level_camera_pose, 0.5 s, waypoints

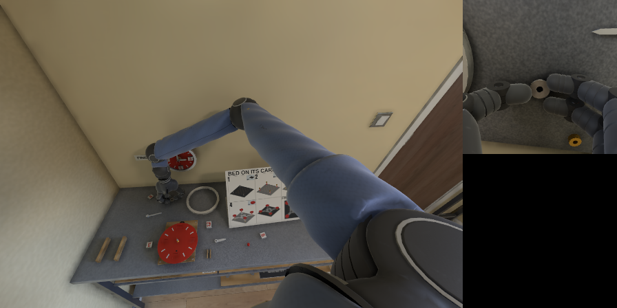R -345 829 590, -4 100 5, -98 -3 -22, 15, tips 0 -21 158, 15 17 160, -15 15 159. Base. Camera 840, 0 64 77, 100 0 0
R414707397496600505402497478015t500500500i500500500m500500500 B500500500

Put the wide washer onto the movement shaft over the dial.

R422692377462585536409470472012t500502499i500498499m500499500
